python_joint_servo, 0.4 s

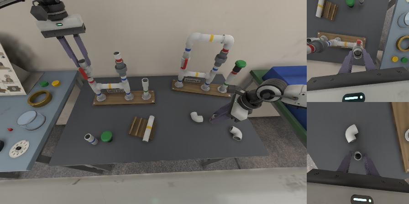R joints 93 75 -121 111 -94 50 -19, 409 -332 46, 15 21 -97, 81 -58 0, 41. L joints 104 31 -103 53 -74 97 -143, 587 289 262, -7 -2 -100, -27 96 0, 33. Torso joints 361. Base. Head -2 54. Camera 143 -3 570, 58 -2 -81, -4 -100 0
right.servo_j([1.623, 1.308, -2.105, 1.937, -1.645, 0.869, -0.339])
right.gripper.move(0.041)
left.servo_j([1.818, 0.537, -1.792, 0.921, -1.300, 1.685, -2.501])
left.gripper.move(0.033)
torso.move(0.361)
base.move(0.000, 0.000, 0.000)
head.move(-0.039, 0.950)

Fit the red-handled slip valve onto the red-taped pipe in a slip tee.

right.servo_j([1.598, 1.293, -2.111, 1.921, -1.660, 0.838, -0.332])
left.servo_j([1.803, 0.550, -1.796, 0.912, -1.312, 1.673, -2.525])
left.gripper.move(0.000)
